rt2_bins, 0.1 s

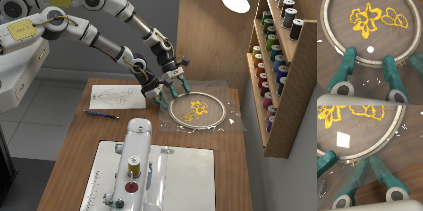R 603 59 17, 54 -10 -83, -19 -98 0, 0. L 661 136 26, 48 -54 -70, -75 -66 0, 46. Camera 647 -1029 917, -5 77 -64, 100 9 3

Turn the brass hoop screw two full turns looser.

0 127 128 127 128 128 128 255 128 128 128 128 128 128 94
